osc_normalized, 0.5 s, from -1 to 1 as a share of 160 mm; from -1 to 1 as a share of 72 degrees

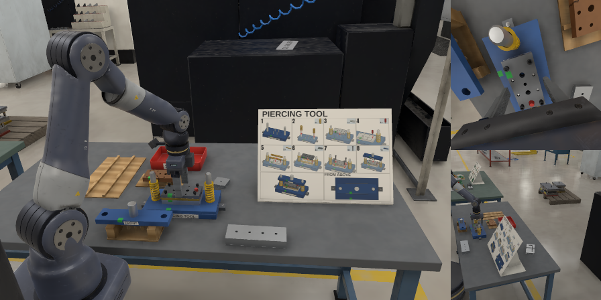R 417 -185 79, 1 0 -100, 100 1 1, 72. Base. Camera -494 -471 650, 89 14 -43, 13 -99 -4

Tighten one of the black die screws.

[-0.040, 0.077, 0.257, 0.003, -0.001, -0.330, 0.38, 0.000, 0.000, 0.000]
